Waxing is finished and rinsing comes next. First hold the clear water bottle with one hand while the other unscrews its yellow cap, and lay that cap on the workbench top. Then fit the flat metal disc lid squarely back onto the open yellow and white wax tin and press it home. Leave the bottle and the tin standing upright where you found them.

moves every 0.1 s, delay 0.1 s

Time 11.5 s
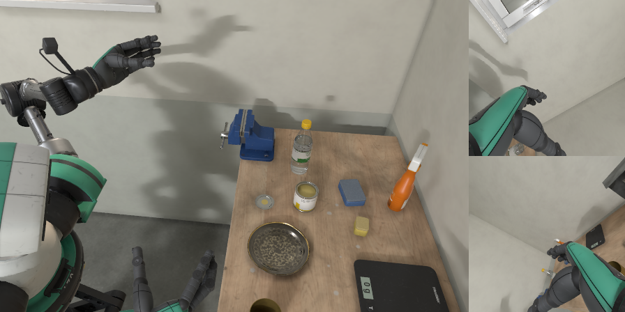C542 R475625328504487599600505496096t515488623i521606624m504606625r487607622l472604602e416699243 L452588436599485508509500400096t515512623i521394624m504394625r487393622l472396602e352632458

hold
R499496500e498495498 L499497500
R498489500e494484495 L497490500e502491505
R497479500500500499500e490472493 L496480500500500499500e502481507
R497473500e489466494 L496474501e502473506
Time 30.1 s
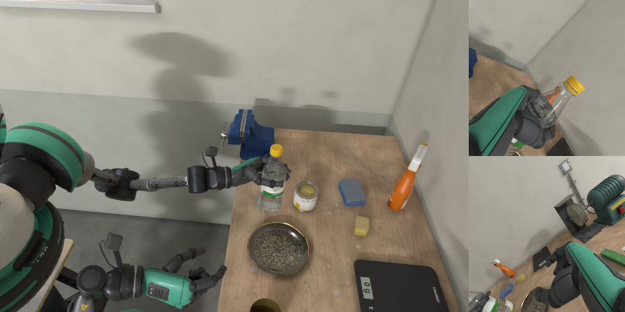C542 R487657345564530571574500433028t515517624i515576625m506543574r491540566l479539560e421666249 L528662404587508452452500412031t515470622i521422624m504425625r488421621l473404607e410703438

L474499449500509500500e494509488
L474498449500508500500e496508487
L473499448500508500500t504460480i500520498l500499499e496507486
L473499448500509500500e496507485
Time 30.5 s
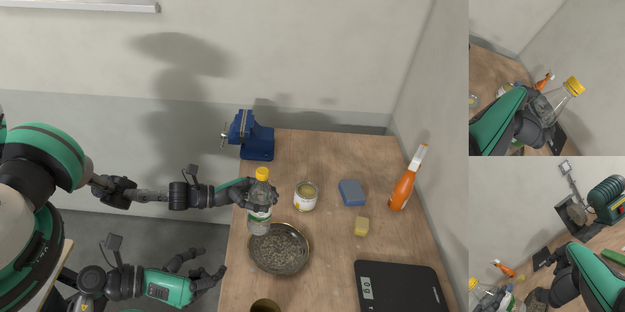C542 R487657345564530571574500433028t515517624i515576625m506543574r491540566l479539560e421667249 L519662386582508444444499417031t514470622i521422624m504425625r488420621l474402606e408706434

L473499448500509500500e497507484
L474500449500509500500e498507483
R501500501 L475506451500509500500e495507484
R502500503 L476514455500509500500e490507487
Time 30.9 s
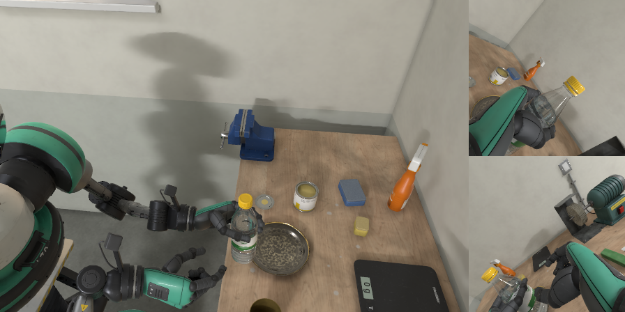C542 R487657345564530571574500433028t515517624i515576625m506543574r491540566l479539560e421667249 L507663363574508433433499425032t514470622i521421624m504425625r488420621l474403606e406709426

R505501506 L480524463500507500500i500521497r500508499l499500500e484507491
R507502508 L485532474500504500500e480506495
R507502509 L491532485500502500500e481505498
R506501507 L495528493e485503501
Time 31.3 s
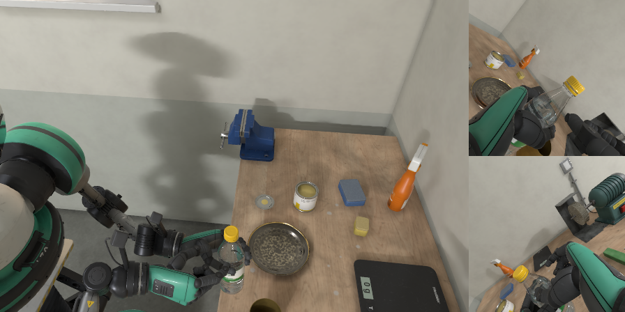C542 R490658348564530571574500433028t515517624i515576625m506543574r491540566l479539560e424667252 L501675351570507429429499430032t514470622i521421624m504425625r487420621l473403606e399712423

R504501504 L498517498
L499507499
R499500500
hold
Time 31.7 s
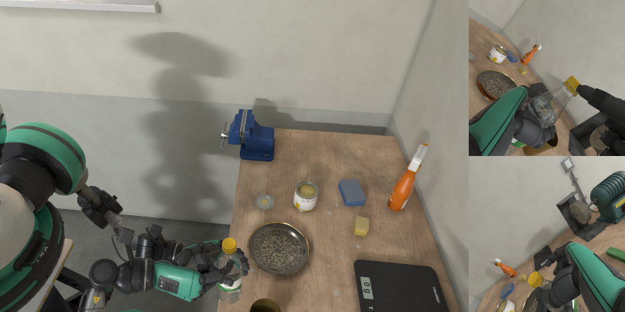C542 R491658349564530571574500433028t515517624i515576625m506543574r491540566l479539560e424667253 L501679350570507429429499430032t514470622i521421624m504425625r487420621l473403606e397712423

hold
L500499501501500500500
hold
R503501504 Lt505460481m501515495l499498499
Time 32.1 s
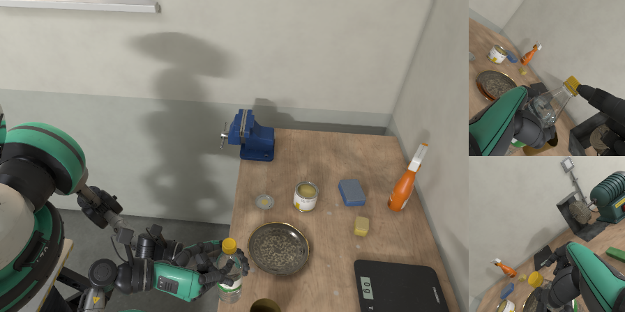C542 R491658349564530571574500433028t515517624i515576625m506543574r491540566l479539560e424667253 L501679350570508429429499430032t514470622i521421624m504425625r487420621l473403606e397712423

R508504509
R513506514
R515506517
R514505516
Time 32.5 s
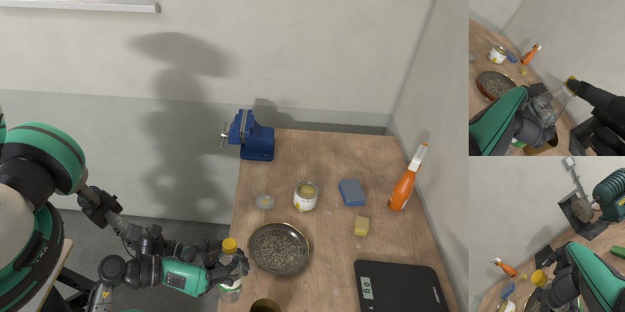C542 R496660354564530571574500433028t515517624i515576625m506543574r491540566l479539560e427669258 L501679350570508429429499430032t515470623i521421624m504425625r487420621l473402606e397712423

R511502513t500501500
R507500508501501500500t500505500i500495500
R503499504
Rt500505500e502497501
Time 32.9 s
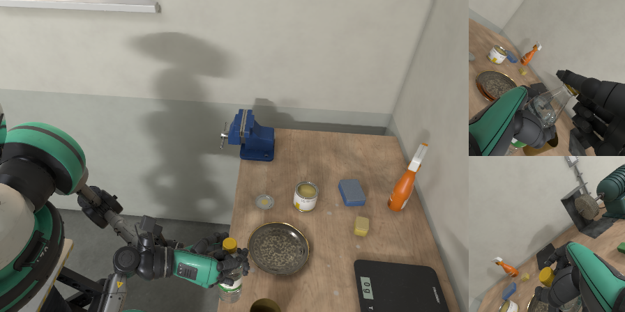C542 R499661358565529571574500432023t515520624i515573625m506543574r491540566l479539560e430670262 L501679350570508429429499430032t515470623i521421624m504425625r487421621l472402606e397712423

R500500501t500504500i500496500
Rt500504500i500496500
R501500502t500504500i500496500
R501500502t500504500i500496500
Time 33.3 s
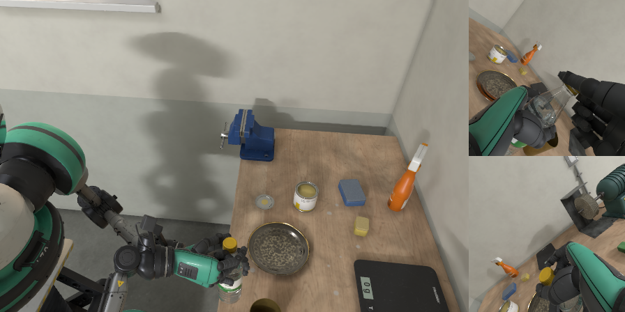C542 R499661358565529571574500432017t515524624i515569625m506543573r491540566l479539560e430669262 L501680350570508429428499430032t515470623i520421624m504425625r487421621l472402606e397712423

R501500502t500499500i500496500
R501501502i500495500
R502501503i500495500
Ri500495500
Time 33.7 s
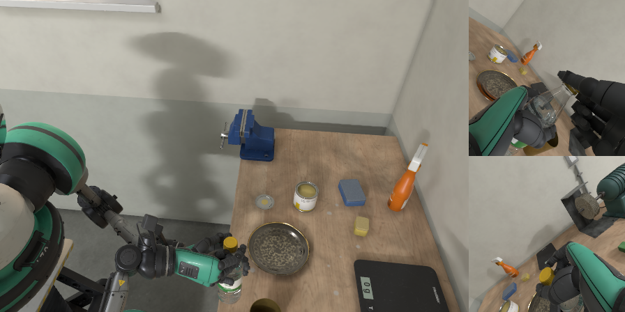C542 R500661358564529571574500433015t515524624i515564625m506543573r491540566l479539560e431669263 L501680351570507429428499430032t516470623i520421624m504425625r487421621l472403606e397712423

Ri501495500 Lt503460480i501522497m501516494r501509498l500504502
R501500502500497500500i501495500 L498498499501502500500
R501500502500492500500i501495500 L498498499501505500500
R501500501500489500500i500495500 L498498499502508499500
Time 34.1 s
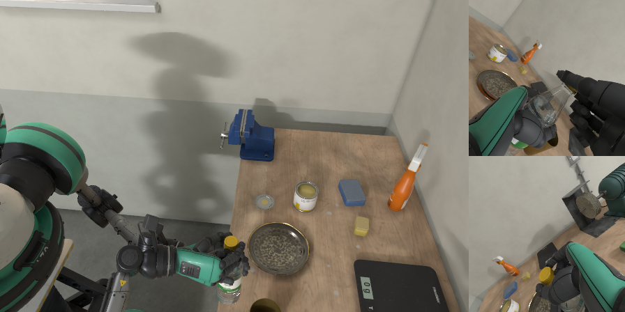C542 R500661359561529573577501436013t515524624i516559626m506543572r491540566l479539560e430669262 L501680351567508426426498432031t517470623i520421624m504426625r488422621l472406607e397712425

R500500500500487500500t500508499i500493498m500500501l500500499 L498498499502509499500
R500499500500487500500t502526492i504477489m500500499r499500498l500500498 L498499499501509499500
R500499501500487500500t505543481i509463475m500500497r500500497l501500497 L498499499501509500500
R500499500500488500500t504539482i508466478m500500497e493491485 L499499500501509500500
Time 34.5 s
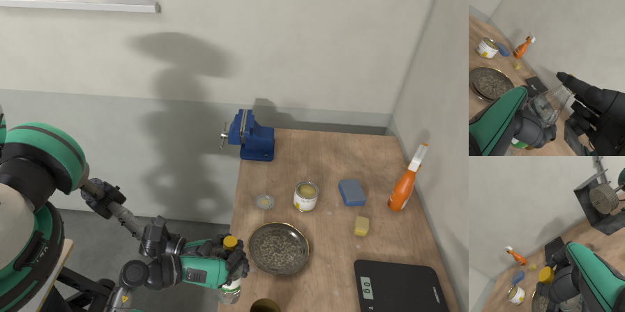C542 R500662360548529583587501450005t516528624i517553624m506544569r490540564l479539558e426668255 L500679350558507419418499442031t517470623i521421624m505426625r488422621l472406607e399709432

R499498500500488500500t503536485i507471483m500500497r500500497l501501497 L499499501501509500500
R499498500499489500500t502536483i506472483m500501498r500500497 L500500501501508500500
R499498500499489500500t502540480i507468480m500500498l500500498 L499500502501507500500
R499498499500489500500t503544476i508465475r500500497l500500498 L500501502501507500500
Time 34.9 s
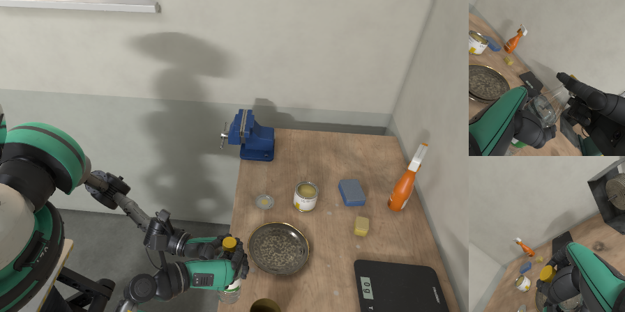C542 R499662360536529588592501462002t518531623i517550622m506546564r490540561l479540555e425665252 L499679349550508413413500450031t516470623i521422624m505426625r488421621l473405607e401707437

R499498498500489500500t503544474i509464473l500500498 L499501502500508501500
R499498498500487500500r500500497l500501498 L500501502500509501500t502459480l499500500
R499498499499486499500t502542475i508466474l500501498e498479489 L500500503500510501500e511481524
R499497499499483500500 L499500502500512501500
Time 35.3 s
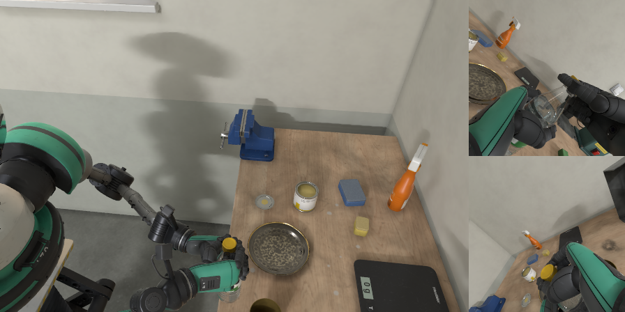C542 R499662360520529594598500479000t520534622i518548621m506545560r491540558l479540553e423660248 L498679349539508408408500461031t516470623i522422624m505426625r488421621l473404607e404701445

R499497499499481500500t501541476i508466475m501500502r499501499l500501499 L498501502499514501500
R498497499499481500500 L499501502499514501500
R498497499500484500500t499540477i507468477l500501499 L500502503499512501500
R497496503500486500500r500501499 L500501504500510501500
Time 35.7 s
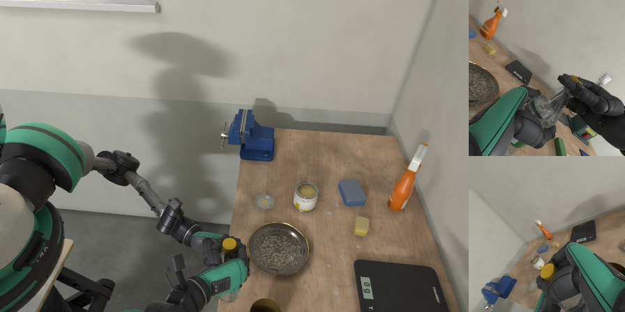C542 R498662361499529596600501501000t522535621i518547620m506545557r490541557l478541552e424647246 L497679349524508403403500476031t516470623i522423624m505427625r488422621l473404607e409693453

R495497505500487500500 L499502503500509501500
R499495498499491499500 L499501503499508501500i499519497m500512496l500501500
R501495494t498540476r500502499e500443516 L499502502t502461481m500508497r500507499
Re500472510
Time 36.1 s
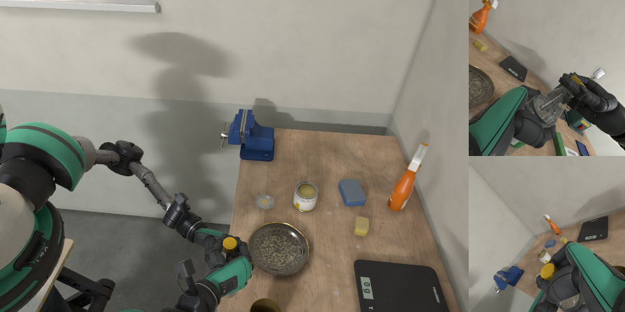C542 R497662361490529595599501511000t523535621i518547620m506545557r490542556l478542551e426628250 L497678349517508402401500483026t516469622i522424624m505431623r488425620l473403606e411689457

R499496497
hold
Rt496540476
R499499501500500500500
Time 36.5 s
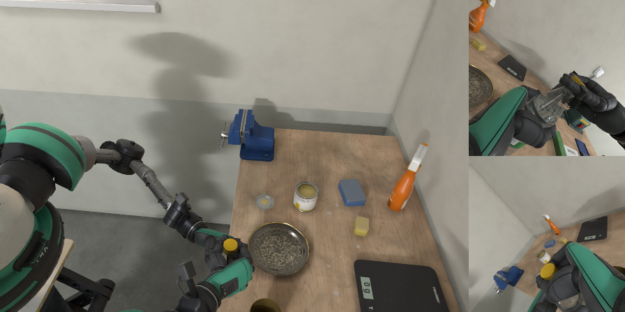C542 R498662360489528595599501511000t523535621i518547620m506545557r490543556l478542551e426625251 L497678349517509402401500483027t516469622i522424624m505431623r488425620l473403606e413688457

hold
hold
hold
R498498500t495540476
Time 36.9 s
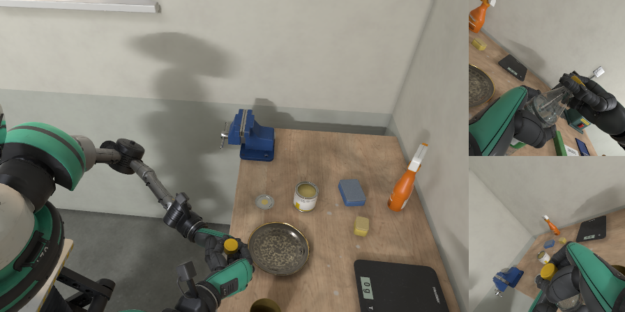C542 R498662360491527596600502509000t523535621i518547620m506545557r490543556l478542551e426629249 L497679349516509402401499484027t516469622i522424624m505431623r488426620l473403606e413687457

hold
Rt496524489i503481489m500500502 Lm500507498r501506499l499501501
Rt499502499i500498499m500500501
Rt500499500i500501500
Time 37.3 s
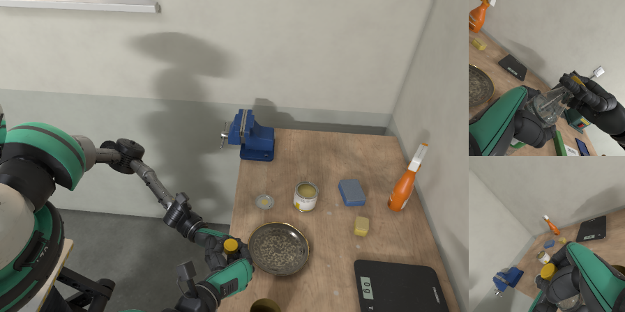C542 R498662360491527596600502509000t523534622i518547620m506545557r490543556l478542551e426629249 L497679349516509402401499484026t516468622i522423624m505431623r488426620l473402606e413687457

Ri500501500 Lt502462482l499499500
Rt499501499i500501500 L500502503499501500500
Rt500501499i500501500 L500502502
Rt496492501i498515502m500499505r500499502l500499501
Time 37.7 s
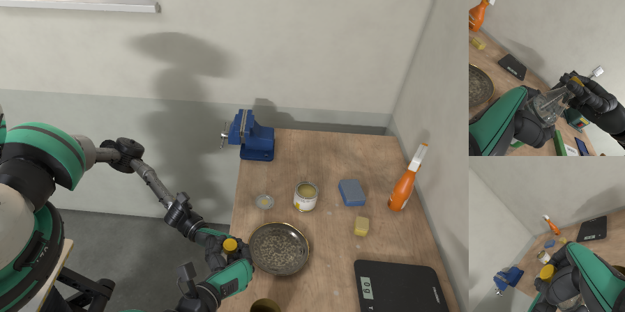C542 R498662360490528596599501510003t523530622i518551622m506545558r490543556l478542551e426626250 L497679349515509402401499485026t515468622i522423624m504431624r488425621l472400605e413687458

Rt493484502i497526503m500498511r500498506l501498505
R499500500t492482502i498528502m500498513r500498504l500499504
Rt495492501i499514501m500502512r500497504l500499503
Rt498500501i500502501m500502512r500499505l501498503
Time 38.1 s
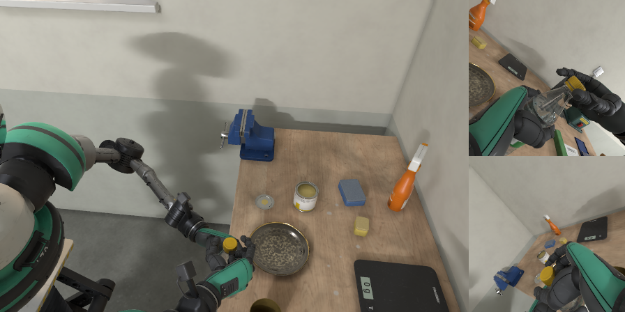C542 R498662360490528595599501510032t515514624i515579624m506543570r490541561l478540555e426625250 L497680350515508401401499485026t514468622i521423624m504431624r488425621l472400605e412687458

Rm500503511l501498503
R499499501t500502500m500502509
R499497500499499499500r500500502l500500501
R498497500m500502505r500500501l500501501 Lt505463482
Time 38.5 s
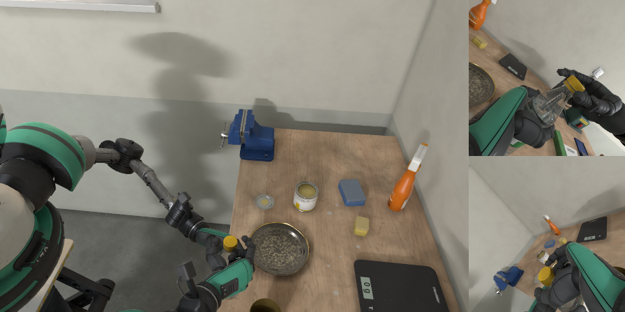C542 R498661359490529595599501511029t515517624i515577626m506545580r490540565l479538558e426623251 L497680350515507401401499485026t514468622i521423624m505431624r488425621l472400605e412687458

R498497499500502499500 L499498498501498500500
R496499499500505500500l500501501e494557480 L499499498501497500500
R497500493500508500500m500499500e490576479 L499499498501497500500
R499499489500509500500m500499499e488564486 L500499498501497500500
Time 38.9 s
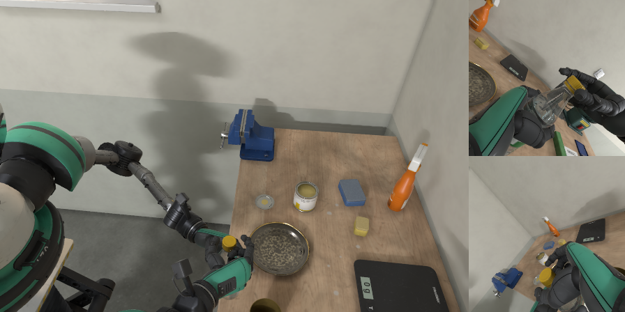C542 R497660359495529596600500506030t515517624i515576626m506547583r490540566l478539559e423639245 L497679350518507402402499482026t514468622i521424624m505431624r488425621l472400605e410690456

R499499488500512500500m500498497e488553493 L500500499501494500500
R498497489500516500500m500498495e487546496 L500499500501488500500
R495498488500520500500m500498495 L500499501501484500500
R493496487500521499500m500499495 L500499500500483500500
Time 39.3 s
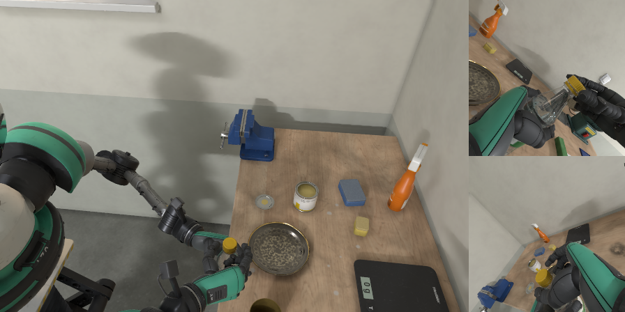C542 R497660354514530594599500485028t515517624i515576626m506544578r490540566l478539559e418658243 L498680350532507406405499468026t514468622i521423624m505431624r488425621l472400605e405698449

R491496489500521499500 L500499499500482500500
R491497492500520499500 L501500499500482500500
R490498495501520500500 L501500499500482500500
R489498498500520500500 L501500499500482500500e483519457
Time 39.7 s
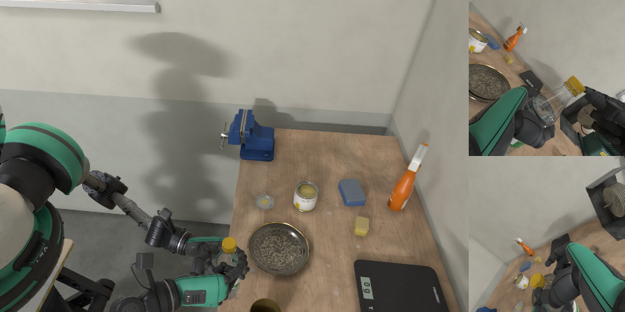C542 R495658350537530588592499462028t515517624i515576626m506544575r490540566l478539559e417665244 L499680351551507414414499449026t514468622i521423624m505431624r488425621l472400605e399707437

R488498500500521499500 L501500499500484500500
R489499502500521499500e517512524 L501499499500487500500
R492500503500516500500 L500499499500492500500t506463482m500506498r500507498
R495500504500508500500 L500498499500496500500
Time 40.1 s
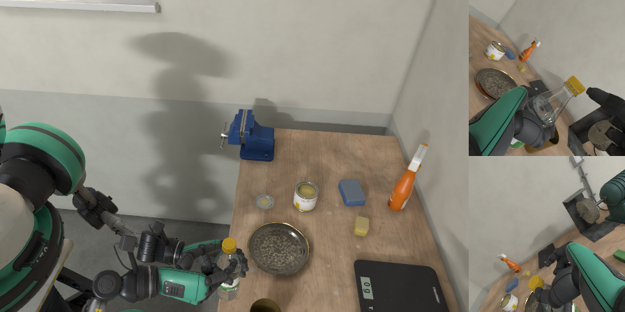C542 R492658349562529573577499436028t515517624i515576626m506544575r490540566l478539559e422671253 L501681351568507427427498432026t515468622i521423624m505431624r488425621l472400605e392713421

L500499500
hold
hold
hold
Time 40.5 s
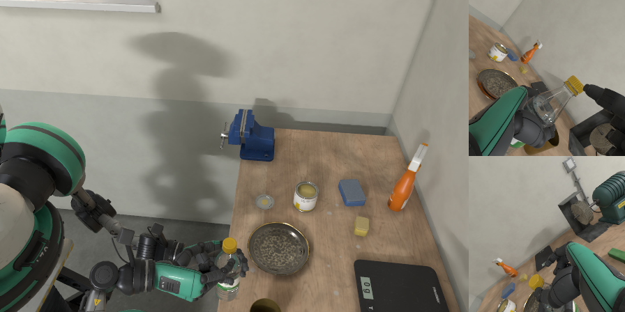C542 R492658349563529572575499434028t515517624i515576626m506544575r490540566l478539559e423672254 L501681351569506428428498431026t515468622i521423624m504431624r488425621l472401605e392713420

hold
L499498500
hold
R499499500
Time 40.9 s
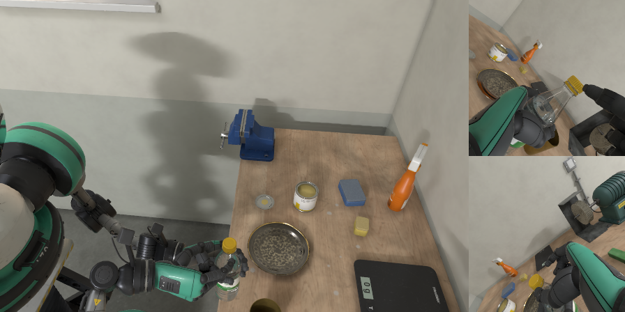C542 R492658350563529572575499434028t515517624i515576626m506544575r490540566l478539559e423672254 L501680351569506428428498431026t515468622i521423624m504431624r488425621l472401605e392713420

L499499500
hold
hold
R504503507
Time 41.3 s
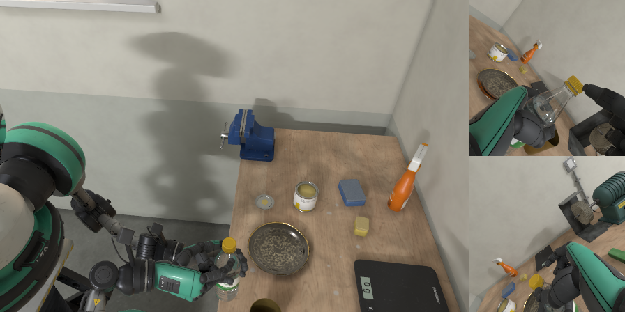C542 R491658350563529572576499434028t515517624i515576626m506544575r490540566l478539559e423672254 L500680351569506428428498431026t515468622i521423624m504431624r488425621l472401605e392713420

R510506513500501501500
R514508518
R515506519
R513504516e511500515
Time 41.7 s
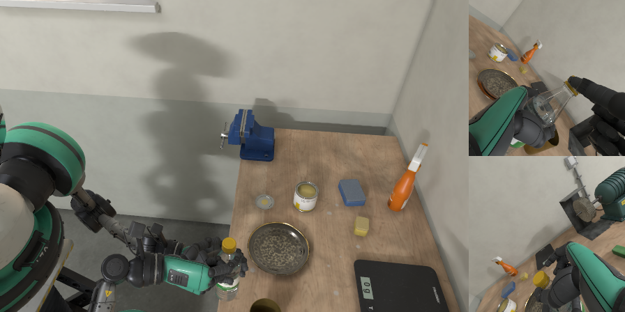C542 R497661356563530571575499434028t515517624i515576626m506544575r490540566l478539559e427674261 L501681351569506428428498431026t515468622i521423624m504431624r488425621l472401605e392713420

R509501512
R505499506
R501499502
Lt505463483i500520497m500506499r500507498l501501500
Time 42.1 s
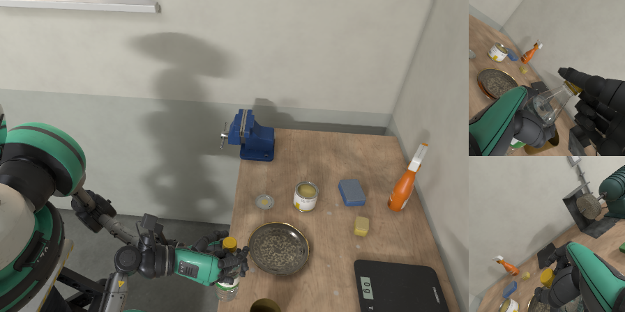C542 R499661359563530571575499434028t515517624i515576626m506544574r490540566l478539559e429673264 L501681351569506428428498431026t516467622i521423624m504431624r488425621l472401605e392714420

hold
Rm500499500
Rt500505500i500495500
R500500501 Lr500507498l501501501
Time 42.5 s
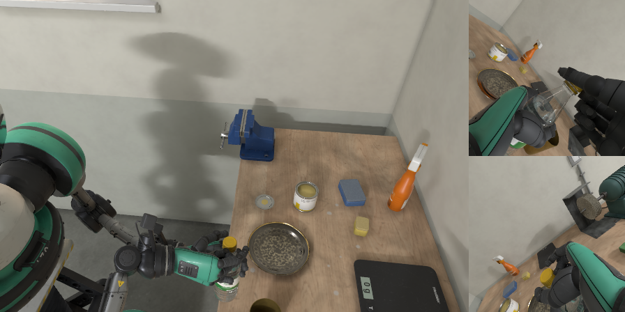C542 R499661359563530571575499434028t515517624i515576626m506544574r490540566l478539559e429673264 L500680351569506428428498431025t517468622i521423624m504431624r488426621l473402605e392714420

R501500501i500495500
Rt500504500i500495500
R500500502i500495500m500501500 Lt503464483l500498499
R500500502t500503500i500494500
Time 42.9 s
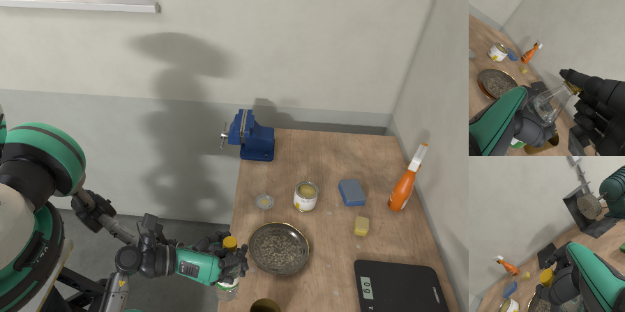C542 R499661359563530571575499434019t515522624i515570626m506543574r490540566l478539559e429673264 L500681351569506428428498431025t517467622i521423624m504431624r488426620l473403606e392714420

R501500502t500504500i500494500 Ll500497498
R502500502t500504500i500494500m500500501 Li499521497m500507498r501508498l499500500
R502501503t500501500i500494500
Rt499499500i500494500 Li500522497l499498499
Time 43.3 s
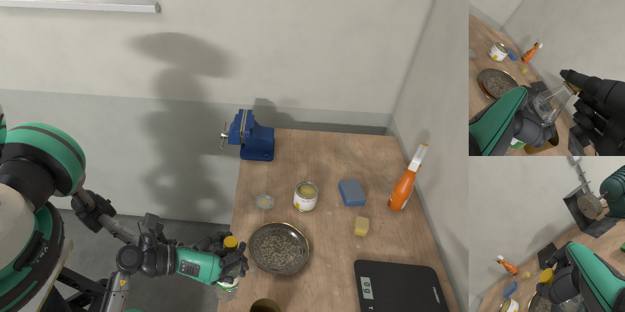C542 R500661360563530571575499434013t515525625i516562626m506544573r490540566l478539559e430673265 L501681351569506428428497431025t516467622i520422624m504432624r488426620l472401605e392714420

R501501503t500499500i501494500
Ri501494500
R501501502501498500500t500502500i500497500 L499498499502502500500
R501500502501493500500t502522494i504480491m500500501r500500499l500500499 L498498499502505500500
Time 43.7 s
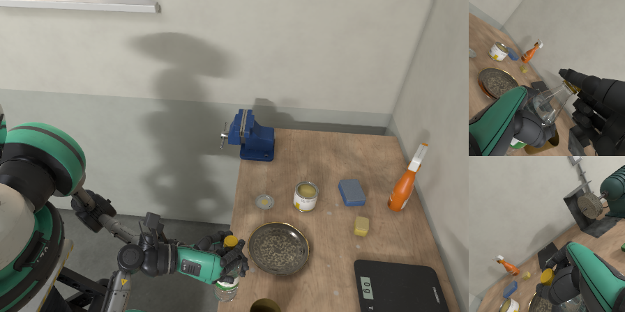C542 R500661360563530572575499434012t515524625i516558627m506544572r490540566l478539559e430674265 L501681351568506427427496432025t517467622i520422624m504432624r488426620l472398604e392713421

R501500502500489500500t504540483i508463477m500500498r500500497l501500497 L498498498502508499500
R500500501500487500500t507550472i509455464m500500497 L498498498501509499500
R500500501500487500500i504460468m500500498r500500497e493491483 L498499499501509500500
R499499501500487500500i507463472m500500499r500500497l501500498 L498499500502509500500
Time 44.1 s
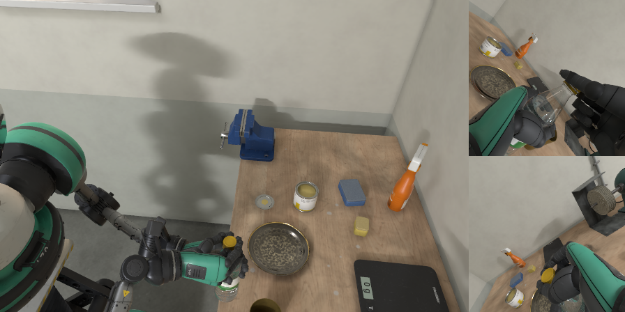C542 R500662361552529580584500445002t518530623i518549622m506545565r490540563l479539557e428673261 L500680351561505421421497439025t516467622i521423624m504432624r488426620l472398604e394712426

R499498500500487500500t503540479i507468478m500499499l500500498 L499499501502509500500
R499499500500488500500t503544475i508465473r500500497l500500498 L499500501501509500500
R499499500500488500500t502541477i507466476r500500497l500500498 L499500500501508501500
R499499500500489500500t502542477l500501498 L499500500501508501500
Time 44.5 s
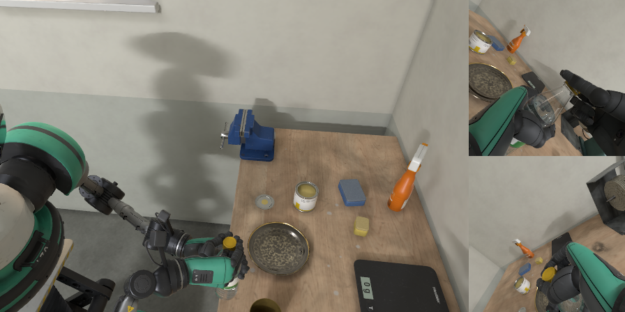C542 R500662361537529588592500461001t519532623i518548621m506546561r490540560l479539554e424669254 L499680351550506414414498450025t515467622i521423624m504432624r488425620l472398604e397708435

R499499499500489500500t501538481i506471481m500499502r500501497l500501498 L499500500501508500500
R499499500500489500500i506471482l500501498 L499500501500509500500
R499498500500487501500i506471481 L499499501500510500500e513484524
R499498500499485501500t500541477i507467477r499501499l500501499 L499499501500511501500
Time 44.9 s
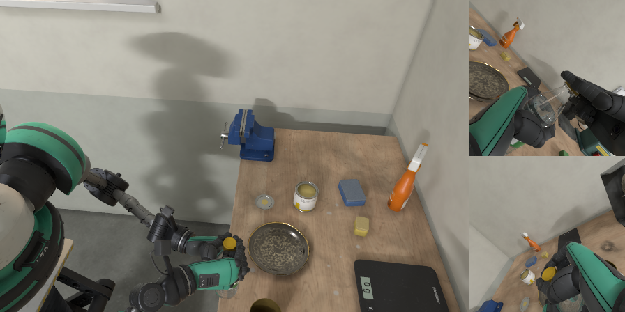C542 R499662361525529592597500474000t520532622i518548622m506545559r491541557l478541552e423666251 L498680350541506409409498458025t515467622i522423624m504432624r488425620l472398604e400704442

R498499500499483500500t501543475i508466475e500470488 L499500500500513501500
R498500501500480500500r499502499 L498500500500515501500
R497499502500479500500t500543475 L498500501500515500500
R497499501500483500500 L498499502500512500500
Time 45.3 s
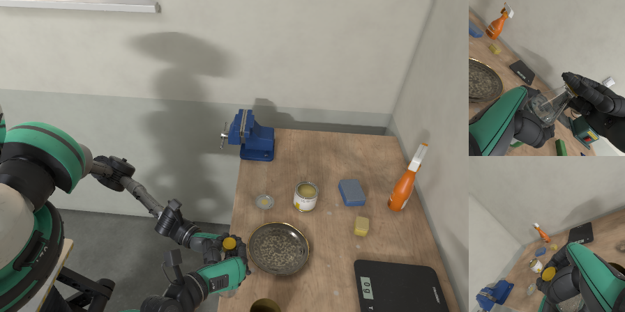C542 R498662362505529595600500495000t520532622i518547621m506545559r490542556l478541551e423658248 L497680350528506404404498472023t515467621i522424624m504433624r488427620l472398604e404699449

R499497503501488500500e509434505 L499499501501510500500
R500497502501490500500 L499499501501509501500
R500496497499492500500e504428517 L499499501501507500500
hold
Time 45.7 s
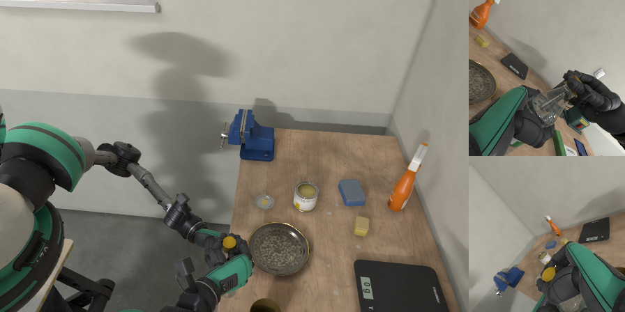C542 R498662362488528595599499512000t519531622i518548621m506546560r490542556l478541551e427627251 L496680350515506401401497485023t515467621i522424624m504433624r488427620l472398603e410688458

hold
L500500500
R499498499
Rt500533485i505475485m501499502
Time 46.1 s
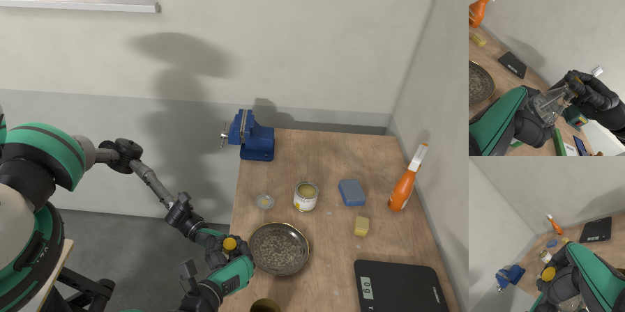C542 R498662361487529595599499513000t519531622i518548621m506546561r490542556l478541551e427625251 L496680350514507401401498486023t515467621i522424624m504433624r488427620l472398603e411688458

R499498500t499510497i501492497m500500501
R500498499t500499500i500501500
R500497497
R499497496t500500499i500501499
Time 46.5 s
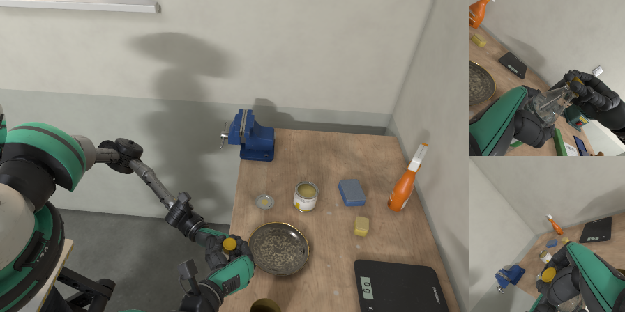C542 R498662361487529595599499513006t518528623i518550623m506547561r490542556l478541551e427624252 L496680350514507401401498486023t515467621i522424624m504433624r488427620l472398603e411688458

R499497496t501500499i500501499
R500498496499501500500t500495500i499511501m500498503r500499502l500499501
R499498498499505500500t498487501i498522502m500497508r500499504l500499503
R497497499498509501500t497484502i498528502m501496507r501497505l501497504 L499498500499499500500
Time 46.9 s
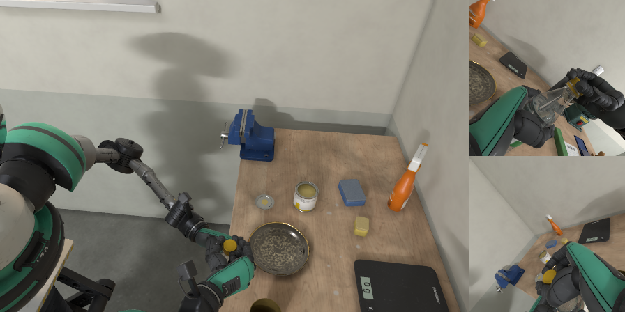C542 R498660360490530595599499511015t518523623i517562624m506544565r490541558l478541552e426625250 L496681350514507401401497486023t514467621i522424624m504433624r488427620l472398603e411687458

R496496498496513502500t497489501i499516501m501500505r500499506l501499505e492564481 L499498498500496500500
R498493495495516501500t498499501i499505501m500500503e493554490 L499498497500492500500t507464483m501504498r500507498l500499500
R499490496496518500500t499504500i500498501m500500503r500501503l500500503 L500497498500489500500
R498490498495520501500t500505500m500500505r500500502 L500498499500486500500
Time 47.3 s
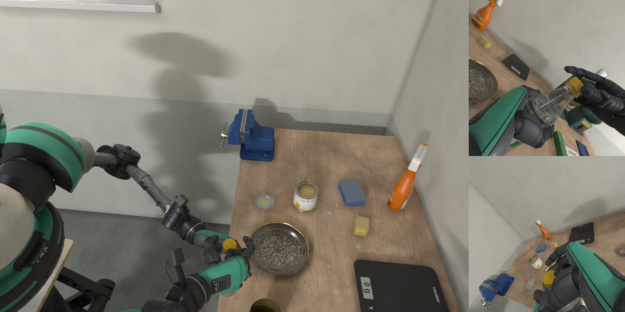C542 R498659358508536593600501491031t515515624i515577625m506543571r490540564l479539557e423646245 L497681350523507403403497477023t515467621i522424624m505433623r488428619l471396603e407694453

R497488500493522502500r500500502l500500502 L501498499501484499500e480531467
R498488501488519505500t500501500r500500502 L502499499501482499500
R498489502483515508500 L502498499501482500500e480528459
R499491503479511511500 L501499499500482500500e481525457
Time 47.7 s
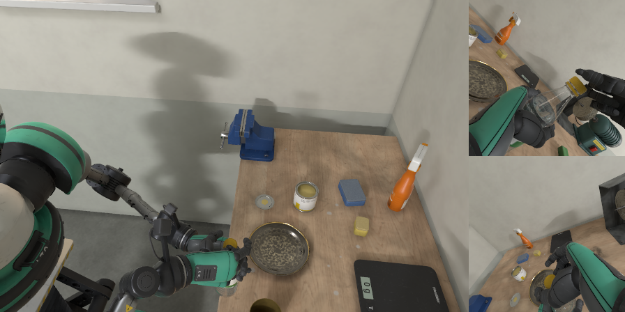C542 R498655357529550582594503465028t515517624i515576626m506543574r490540566l478539559e428644250 L499681350545507411411497455023t515467621i522424624m505433623r488428619l471396603e399706439

R499492503477509513500 L501498499500482500500
R499492504477509514500 L501498499500482500500
R499493503477509514500 L501497498501482500500e485512455
R499493503477509514500 L501498498501482500500e492508462
